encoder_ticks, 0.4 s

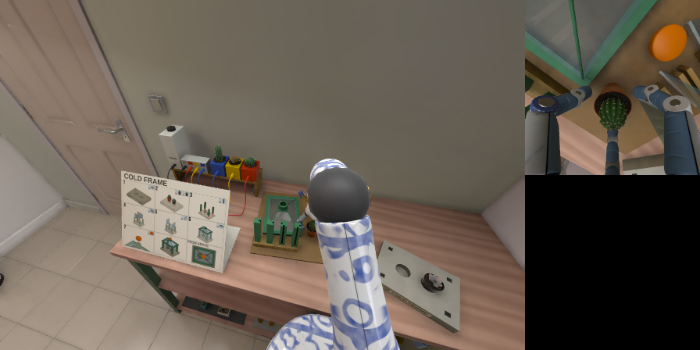R joints -33 38 -30 100 24 49 62, 528 91 55, 0 0 -100, 35 -94 0, 68, tips 0 -42 146, 36 21 147, -36 21 147. Torso joints 509. Base. Camera 23 172 723, 74 19 -64, 25 -97 0
1673,2479,1711,3184,2319,2605,2757,68,0,-42,146,36,21,147,-36,21,147,509,0,0,2048

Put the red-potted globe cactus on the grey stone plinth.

1675,2479,1714,3188,2321,2597,2754,64,0,-39,146,34,20,147,-33,19,147,509,0,0,2048
